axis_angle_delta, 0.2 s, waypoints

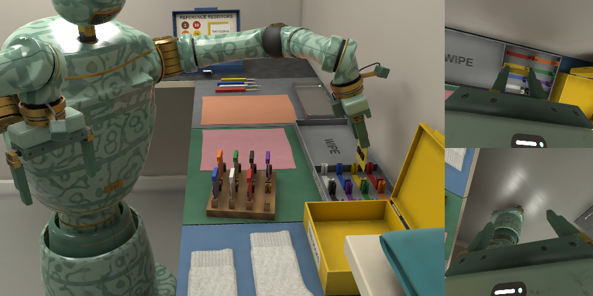R 417 -257 185, 0 0 -100, -2 -100 0, 110. L 673 355 125, 24 24 -94, 69 -72 -1, 39. Base. Camera 1088 -557 595, -61 65 -46, 74 68 -2

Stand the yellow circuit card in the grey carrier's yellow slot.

right position: 0.0 0.0 0.0
left position: 0.0 -0.1 -1.8; rotation: -0.63 -0.63 0.46 1.1; gripper: 2.9
base: 0.0 0.0 0.0
